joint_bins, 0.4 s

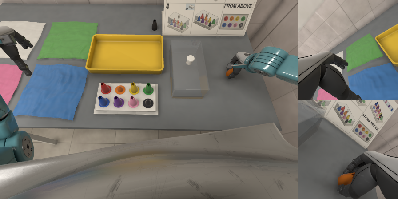R joints 19 72 -42 112 24 -59 78, 431 -422 17, -1 1 -100, 90 -44 -1, 27, tips 15 23 124, 21 66 126, 4 64 126. L joints 29 19 6 122 14 -109 12, 481 330 183, 0 0 -100, -98 -19 0, 96, tips 15 12 123, 21 -106 124, 4 -106 125. Torso joints 334. Base. Head -9 66. Camera 118 -9 547, 40 -6 -91, -15 -99 0

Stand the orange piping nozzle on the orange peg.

128 128 128 128 128 128 128 25 128 134 127 128 124 127 128 129 127 128 128 128 128 128 128 128 255 128 128 128 128 128 128 128 128 128 128 128 128 128 128 128
